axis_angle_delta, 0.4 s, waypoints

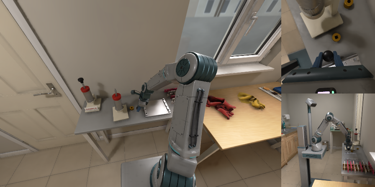R 518 73 65, 8 29 -95, 96 -27 0, 34. Base. Camera 7 137 684, 74 -12 -67, -16 -99 0

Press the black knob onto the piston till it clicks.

position: 0.4 3.4 14.2; rotation: 0.00 0.02 -1.00 21.9; gripper: 2.4
base: 0.0 0.0 0.0
